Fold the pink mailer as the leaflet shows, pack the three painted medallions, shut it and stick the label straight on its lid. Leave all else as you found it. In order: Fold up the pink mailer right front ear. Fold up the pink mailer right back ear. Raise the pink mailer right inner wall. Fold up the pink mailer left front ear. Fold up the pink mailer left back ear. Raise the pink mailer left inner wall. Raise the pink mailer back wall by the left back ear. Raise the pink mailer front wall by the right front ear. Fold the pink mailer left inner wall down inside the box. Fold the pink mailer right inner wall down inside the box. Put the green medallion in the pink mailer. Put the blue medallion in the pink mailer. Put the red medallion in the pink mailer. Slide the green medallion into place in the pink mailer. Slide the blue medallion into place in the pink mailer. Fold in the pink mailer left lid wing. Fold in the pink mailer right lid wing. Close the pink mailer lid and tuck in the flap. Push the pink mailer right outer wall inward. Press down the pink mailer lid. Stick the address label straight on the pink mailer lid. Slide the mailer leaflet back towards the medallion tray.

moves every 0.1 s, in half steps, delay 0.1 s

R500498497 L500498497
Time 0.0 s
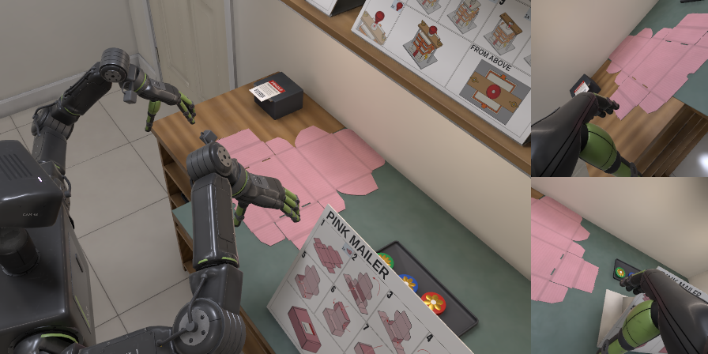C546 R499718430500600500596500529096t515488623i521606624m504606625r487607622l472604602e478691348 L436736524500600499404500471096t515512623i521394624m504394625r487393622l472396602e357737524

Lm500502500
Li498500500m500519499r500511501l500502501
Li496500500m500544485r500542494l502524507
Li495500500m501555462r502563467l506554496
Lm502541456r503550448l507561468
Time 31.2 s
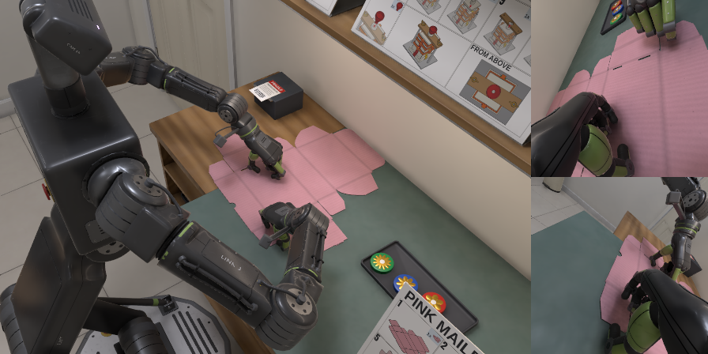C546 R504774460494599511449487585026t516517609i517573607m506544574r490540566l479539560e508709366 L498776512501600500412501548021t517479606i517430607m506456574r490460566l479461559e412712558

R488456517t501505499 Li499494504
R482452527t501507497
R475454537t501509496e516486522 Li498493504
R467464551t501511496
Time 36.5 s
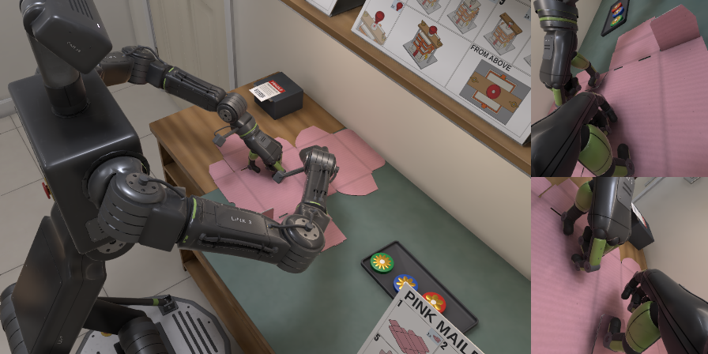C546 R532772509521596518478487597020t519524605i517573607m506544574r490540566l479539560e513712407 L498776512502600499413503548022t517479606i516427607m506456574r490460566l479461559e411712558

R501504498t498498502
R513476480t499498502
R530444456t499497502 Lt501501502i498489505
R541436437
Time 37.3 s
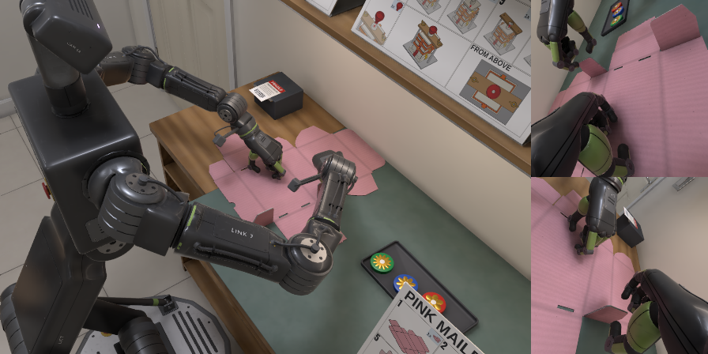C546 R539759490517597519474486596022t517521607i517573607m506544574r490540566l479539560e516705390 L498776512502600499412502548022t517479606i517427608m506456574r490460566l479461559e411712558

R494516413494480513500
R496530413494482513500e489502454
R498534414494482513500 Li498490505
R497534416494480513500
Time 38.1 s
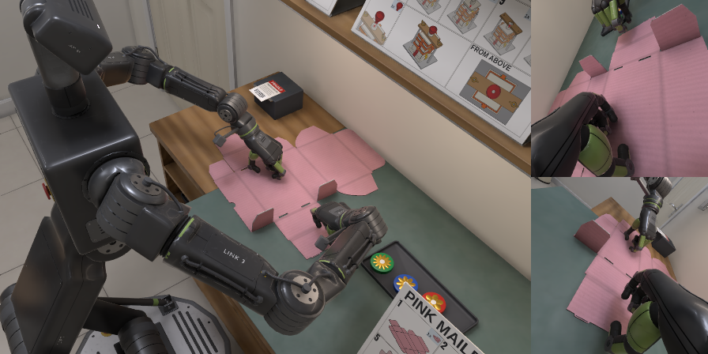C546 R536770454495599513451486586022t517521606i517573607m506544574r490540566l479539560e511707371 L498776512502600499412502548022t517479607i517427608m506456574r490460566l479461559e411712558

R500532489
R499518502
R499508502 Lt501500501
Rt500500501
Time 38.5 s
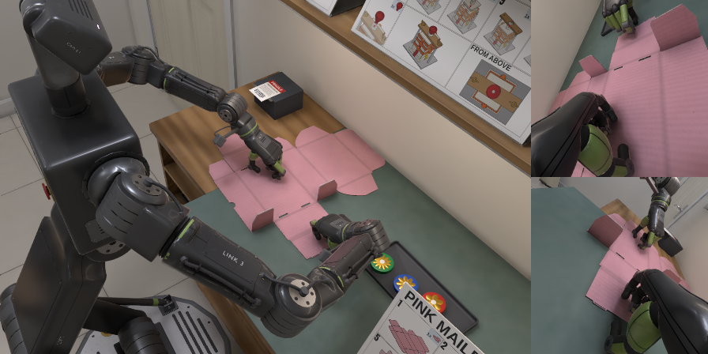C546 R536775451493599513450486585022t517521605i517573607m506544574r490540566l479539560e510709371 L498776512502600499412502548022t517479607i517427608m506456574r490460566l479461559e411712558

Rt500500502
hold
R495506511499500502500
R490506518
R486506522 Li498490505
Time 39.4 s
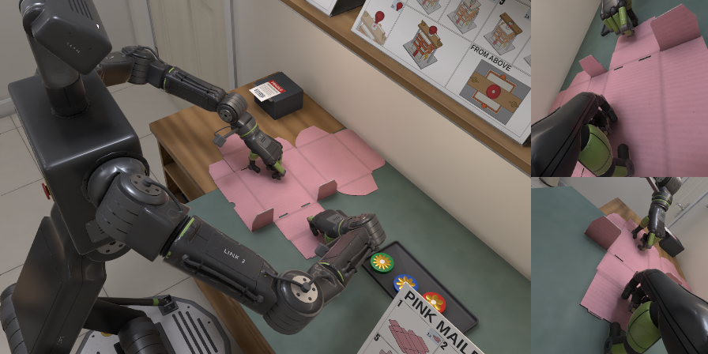C546 R534774454493599512450487585025t516518608i517573607m506544574r490540566l479539560e511708372 L499776512502600499412502548022t517479606i517428607m506456574r490460566l479461559e411712558

R489450521t500504498 Lt501499501
R481446533t500506497
R475450543t500508496
R465464557
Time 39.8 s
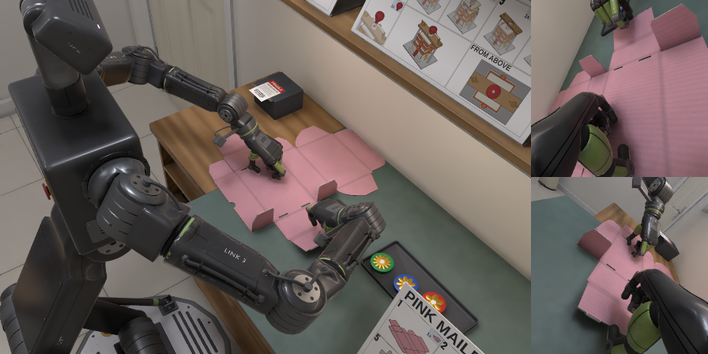C546 R532764457493599512450487586027t517516608i517573607m506544574r490540566l479539560e512704372 L499776512502600499412502548022t517479606i517428607m506456574r490460566l479461559e411712558

R461482564t499509497
R471514546t500508498 Lt501498501
R490538518t500505499
R513546486
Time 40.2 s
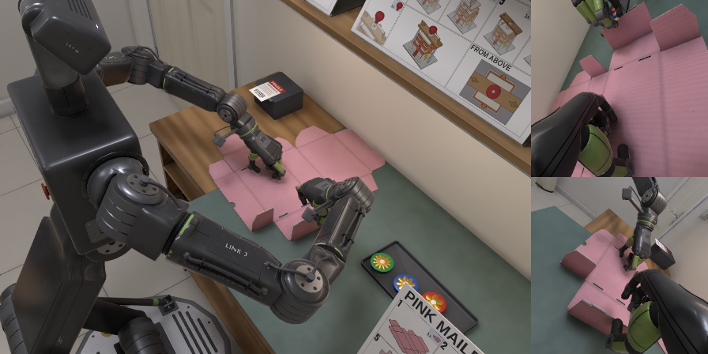C546 R526760467493599512450486585014t517530602i517573607m506544574r490540566l479539560e513705376 L498776513502600499412503548022t516478606i516426608m506456574r490460566l479461559e411712558

R524538471t499495502e496506494
R520512480t500496502 Lt501500501i498492505
Rt500496502
Rt500497502
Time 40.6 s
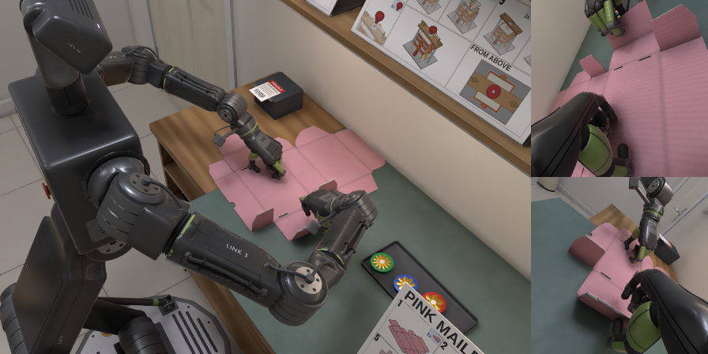C546 R530766463493599512450486585020t517524605i517573607m506544574r490540566l479539560e513706375 L498776512502600499412502548022t517479606i517427608m506456574r490460566l479461559e411712558

Rt500498501
hold
hold
R501500503
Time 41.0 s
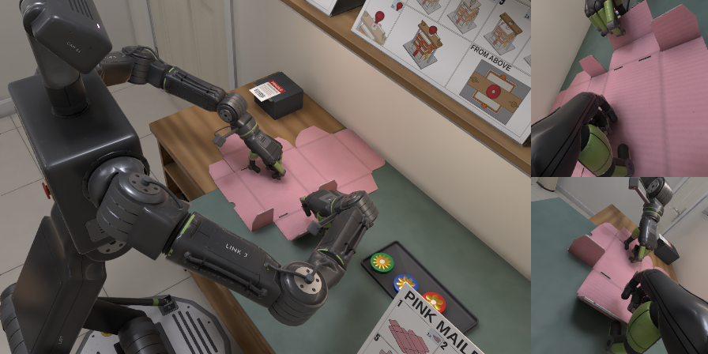C546 R530766463493599512450486585022t517521607i517573607m506544574r490540566l479539560e513706375 L498776512502600499412502548022t517479606i517427608m506456574r490460566l479461559e411712558

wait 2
R502500501
Lt501498500
hold
Rt500505500i500496501
hold
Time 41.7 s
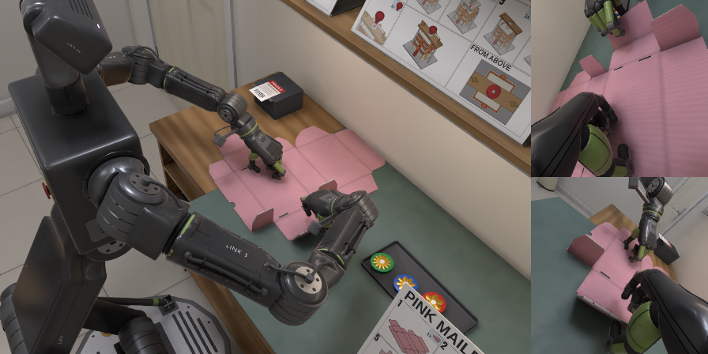C546 R530766463493599512450486585022t517521607i517573607m506544574r490540566l479539560e513706376 L499776512502600499412502548022t517479606i517427608m506456574r490460566l479461559e411712558

Rt500500499i500495500
Rt500498500i501495500
Ri501495500
Rt500499500i501495500
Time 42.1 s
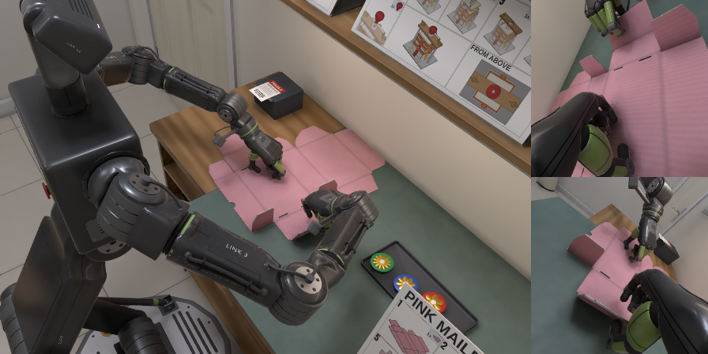C546 R530766463493599512450486585018t517522607i517567608m506544574r490540566l479539560e513706376 L499776512502600499412503548022t517479606i517427608m506456574r490460566l479461559e411712558

Ri500495500
Ri500495500
Ri500495500
Ri501495500 Lt500499501
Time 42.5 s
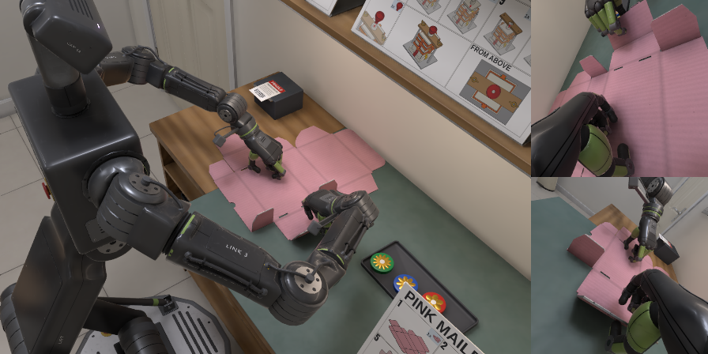C546 R530766463493599512450486585016t517521606i518561608m506544574r490540566l479539560e513706376 L499776512502600499412503548022t517479606i517427608m506456574r490460566l479461559e411712558

Ri501495500
Ri501495500
Ri500495500
Rt500502500i500499499
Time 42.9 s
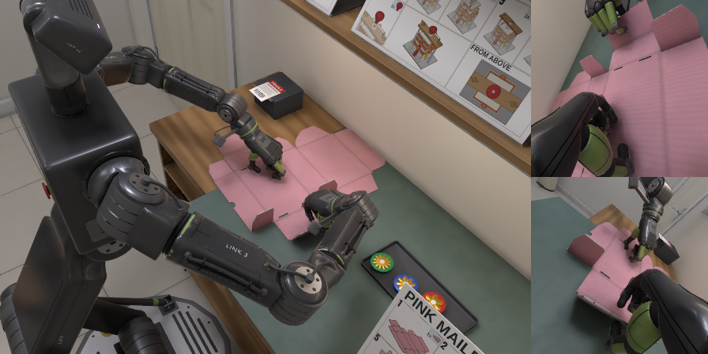C546 R530766463493599512450486585013t517521606i519555608m506544574r490540566l479539560e513706376 L499776512502600499412503548022t517479606i517427608m506456574r490460566l479461559e411712558

Rt501506499i501496497m500500499r500500499l500500499
Rt501511497i502492494m500500497r500500497l500500497
Rt501514495i502488492
Ri501492495m500500497r500500497l501500497
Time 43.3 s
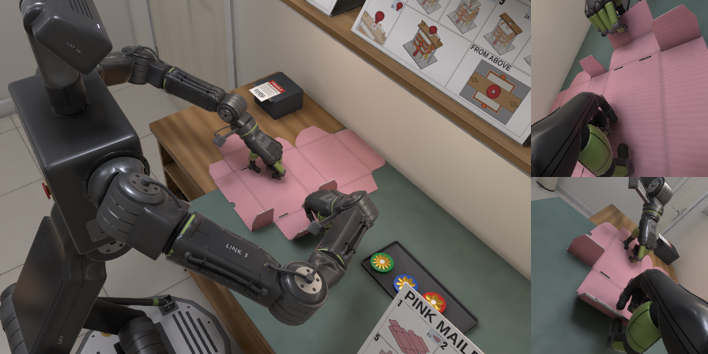C546 R530766463493599512450486585001t517529605i521548604m506544572r490540564l479539558e513706376 L499776512502600499412503548022t517479606i517427608m506456574r490460566l479461559e411712558

Rt501512496i501490496m500500497r500500497l501501497
Ri502489495m500500497
R499496502t501511494m500500497r500500497l500500498
R498486506i502488492m500500497l500500498
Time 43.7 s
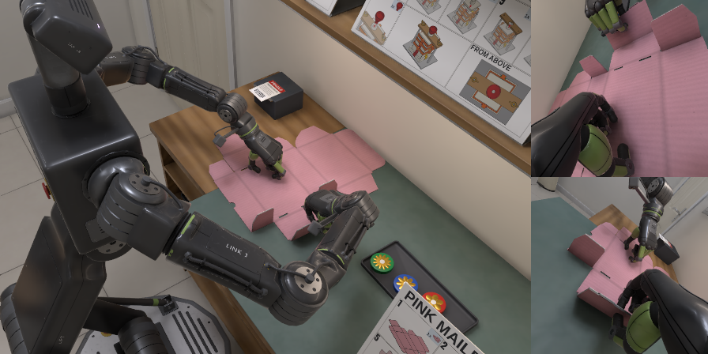C546 R530766463493599512449486585000t517533607i520547606m506544569r490541562l479540555e513706376 L499776512502600499412502548022t517479606i517427608m506456574r490460566l479461559e411712558

R496474509i503488491m500500497r500500497l500500498
R492460514
R488450523m500500497r500501497l500501498
R482448531
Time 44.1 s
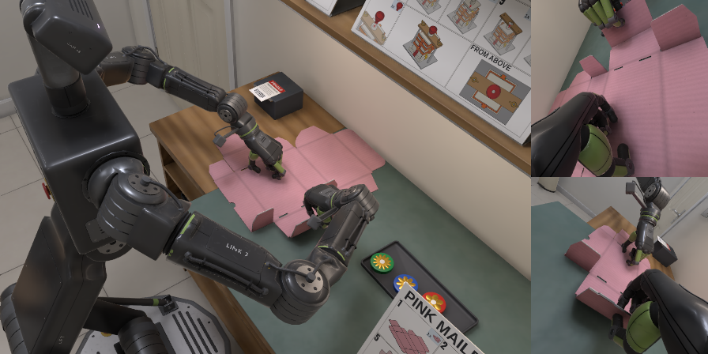C546 R529760464493599512449486585000t518533608i520546607m506544566r490542560l479540553e514703376 L499776512502600499412502548022t517479606i517428608m506456574r490460566l479461559e411712558

R477452538t501512491m500500497r499501498
R475460543
R470468548m500500498r500500498l500501500
R469478552 Lt500500501
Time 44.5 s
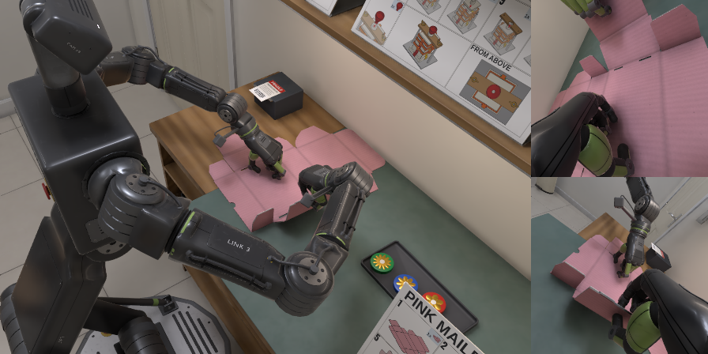C546 R524750472493599512449487585000t518533608i520546606m506546564r489544557l479541551e516701380 L499776512502600499412502548022t517479606i517428608m506456574r490460566l479461559e411712558

R473486547e509494530 Li498490504
R483494530
hold
Lt500500501i498490505
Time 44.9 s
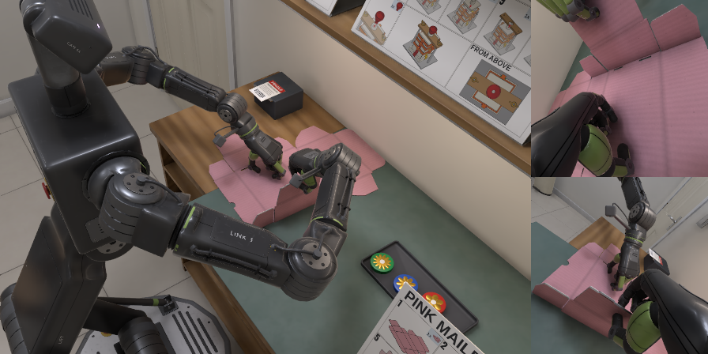C546 R520747480493599511449487585000t518533608i520546607m506547564r490543556l478541551e517700384 L499776512502600499412502548022t517478606i517427607m506456574r490460566l479461559e411712558

hold
Rt500510495i502491493
Rt500503498i501497498m500499500
Rt500499500i500501500m500500501
Rt500496501i499503501m500500501
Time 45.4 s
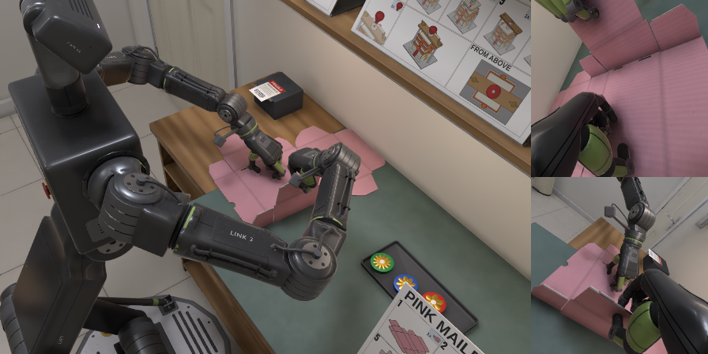C546 R520747480493599512450486585000t517532608i520547607m506547564r490543556l478541551e517700384 L499776512502600499412502548022t517478606i517427607m506456574r490460566l479461559e411712558

Rt500494501i499505501m500500499
Rt499485499i498518501m500498504r500498503l500500503 Lt500501501
Rt497482498i497521501m500496507r500499503l500499503
Rt496485497i498515500r500498506l501498506
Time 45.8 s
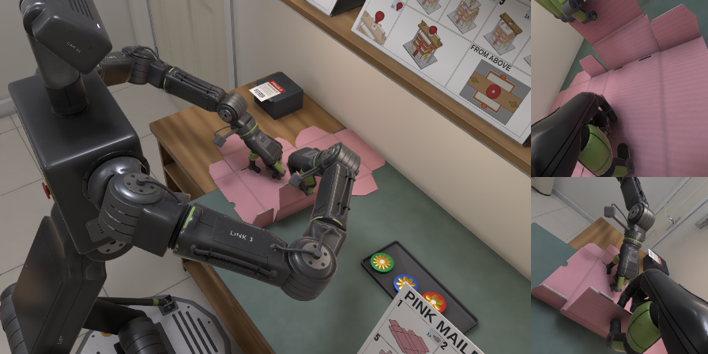C546 R520747480493599512450486585021t516518608i518563608m506545568r490542559l478541553e517700384 L499776512502600499412502548022t517478606i517427607m506456574r490460566l479461559e411712558

Rt497491497i499509500m500499505r500499503
Rt499495497m500500503r500500502l500500503
R500496500t501498497r500500502l500500502 Li498491505
R495480496
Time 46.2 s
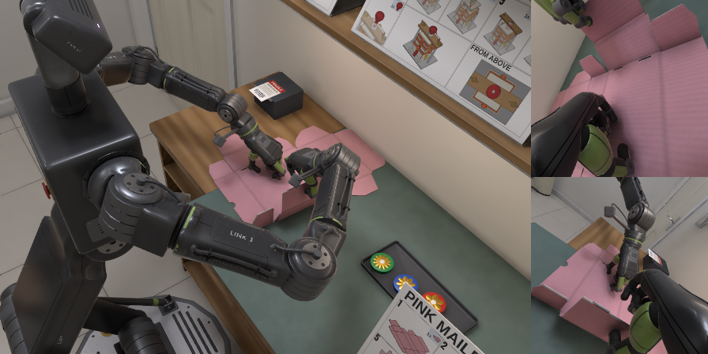C546 R520747480493599512450486585031t514511608i517572608m506543573r490541563l478540558e517700384 L499776512502600499412502548022t517479606i517427607m506456574r490460566l479461559e411712558

R492460492t502500497m500500501r500500502
R491452490t502501498i500501499r500500502l500500501 Lt499501501
R488456493500502500500t501502499 L491518500
R470474518496516498500t500502500r500499501 L485486504502504505500i498490506
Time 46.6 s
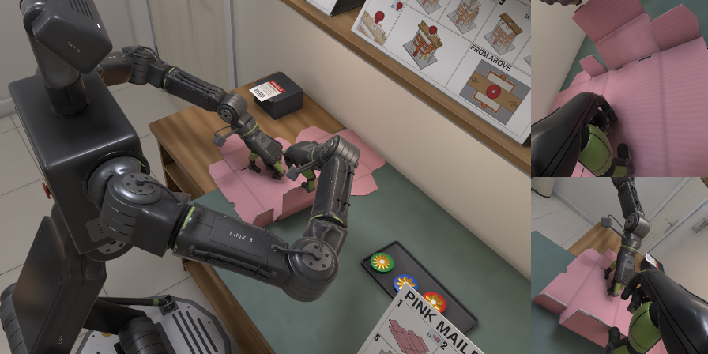C546 R518738478493599512450486586029t516514607i517572607m506543574r490541565l478539559e518696381 L498776512502600499412502548022t516479606i517427607m506456574r490460566l479461559e411712558

R452498545494530499500t500504499r500499501 L474452509501510503500
R449516552492536499500t501506499 L452450514497520497500i499495502
R461528544493536497500 L426468520496528494500t500499499i501507496
R477542534493536497500 L410484522494534493500t501499499i502509495
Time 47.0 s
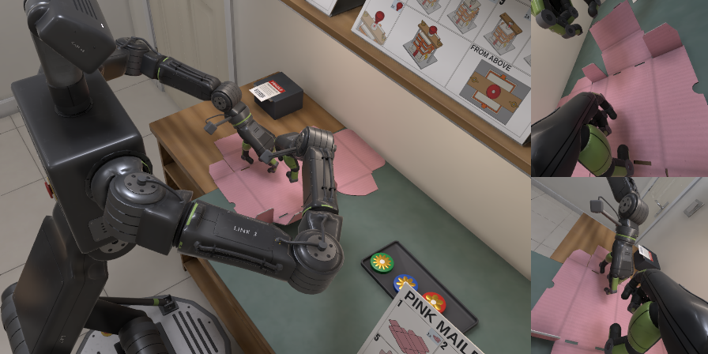C546 R510741488497600508472492596023t516520606i517573607m506543574r490540566l478539559e519696386 L489768516503600498420504559026t516479607i515420612m506456574r490460566l479461559e402706564

R491554526492538499500t500502500e500514530 L412488523492536492500
R499562523489538500500t500501500 L419498521492536494500i501503498
R498566525490538498500 L426510520493534495500
R494580528494538499500 L435526520493532497500
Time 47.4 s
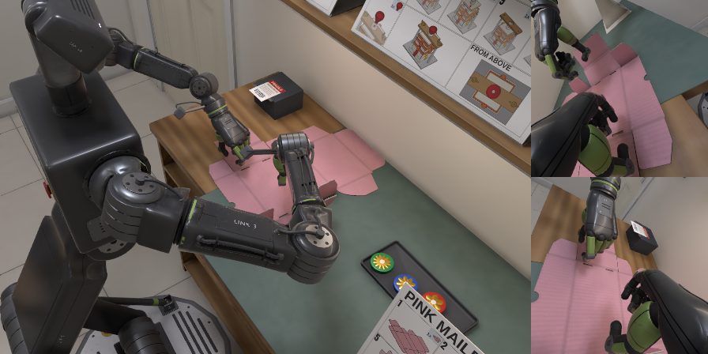C546 R509755493500600501500499600022t517521606i517573607m506543574r490540566l478539559e518701394 L471768521507599492438511577022t517478606i517427608m506456574r490460566l479461559e386702567

R491590531498538499500 L446538518494530498500
R491586526500532500500 L469540511498518499500
R492576518500522500500 L488534502500508500500
R496558509501512498500 L497520497
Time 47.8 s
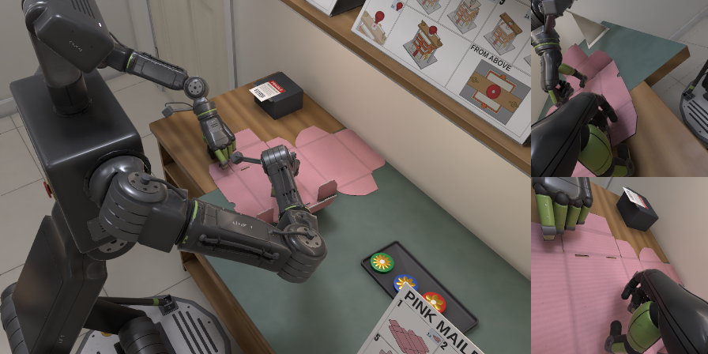C546 R507773499499600499523501597022t517521606i517573607m506543574r490540566l478539559e513713401 L464776523507599488449514585022t517479605i517427607m506456574r490460566l479461559e383705566

R497538501 Lt500500501
R500524496
Ri499501502
Lt501501502
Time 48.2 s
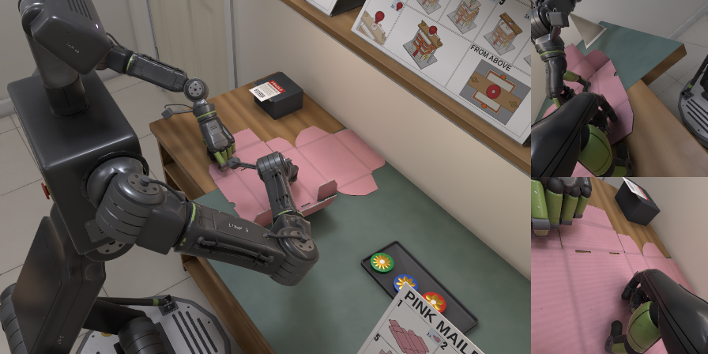C546 R507775500501600500525499597021t516521605i517572606m506543574r490540566l478539559e511715402 L464776523507599489450513585021t516478605i517427607m506456574r490460566l479461559e383705566

Rt501500502
L502508496t501501503
Ri500502503 L507508490
Rt501500503i499502503 L511506485
R500524496499500502500 L513508480
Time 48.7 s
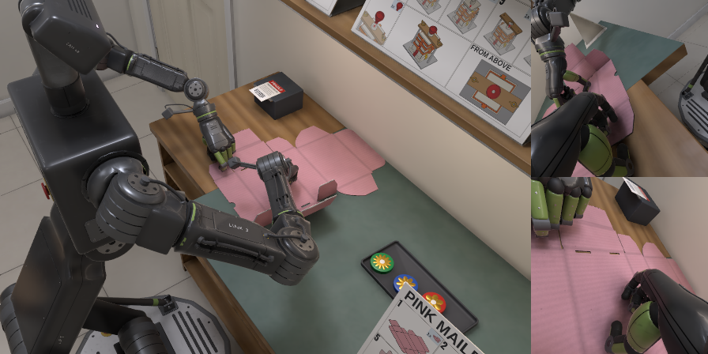C546 R507775500501600500525499597021t516521605i517572606m506543574r490540566l478539559e511715402 L464776523507599489449513585023t516479606i517427607m506456574r490460566l479461559e384705566

L513506480
Ri499503503 L509496484
L505486489
L507470488t501497500
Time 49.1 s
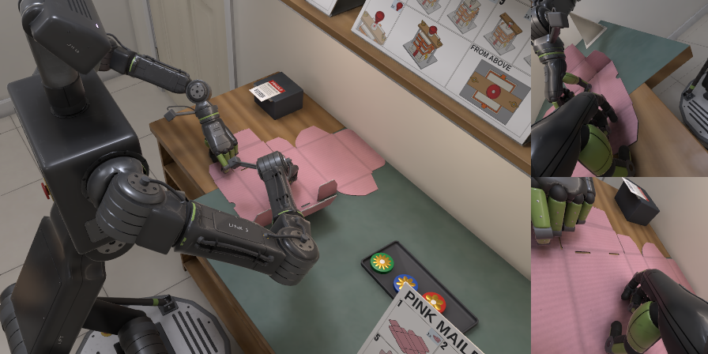C546 R507775500500600501525499597021t516521606i517571607m506543574r490540566l478539559e511715402 L466775520507599489450513585025t516482609i517427607m506456574r490460566l479461559e385706566

Rt501501503i499504504 L511456481t501496498e505482509
L517452470t501494497e514482508
Ri499505504 L524456460t501492497
Ri499506503 L532468446498500499500t501491496
